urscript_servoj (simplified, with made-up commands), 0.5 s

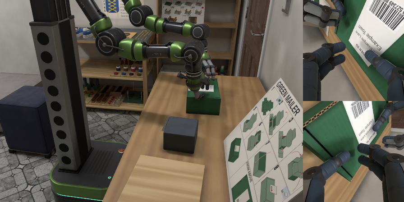R joints 11 26 69 8 -92 -78, 663 -217 906, 31 69 -66, 25 61 75, 12, tips 0 -14 145, 12 15 147, -12 15 147. L joints -22 38 51 7 -80 -45, 687 -123 917, 31 -70 -64, -24 59 -77, 32, tips 0 28 147, 12 -21 147, -12 -21 146. Torso joints 695. Base. Camera 631 -1300 1378, -16 88 -44, 98 18 -1
right: servoj([0.1998, 0.4524, 1.1968, 0.1469, -1.6002, -1.3542])
right: rq_move(231)
right: set_thumb([0.000, -0.014, 0.145])
right: set_index([0.012, 0.015, 0.147])
right: set_middle([-0.012, 0.015, 0.147])
left: servoj([-0.3923, 0.6569, 0.8816, 0.1158, -1.4012, -0.7863])
left: rq_move(190)
left: set_thumb([0.000, 0.028, 0.147])
left: set_index([0.012, -0.021, 0.147])
left: set_middle([-0.012, -0.021, 0.146])
set_torso([0.695])
set_base([0.000, 0.000, 0.0000])

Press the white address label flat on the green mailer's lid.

right: servoj([0.2058, 0.4525, 1.1660, 0.1604, -1.5753, -1.3650])
right: rq_move(184)
right: set_thumb([0.000, -0.038, 0.149])
right: set_index([0.012, 0.015, 0.146])
left: servoj([-0.3787, 0.6487, 0.9015, 0.1130, -1.4228, -0.7980])
left: rq_move(185)
left: set_thumb([0.000, 0.030, 0.147])
left: set_index([0.012, -0.022, 0.147])
set_torso([0.694])
set_base([0.000, 0.000, -0.0010])
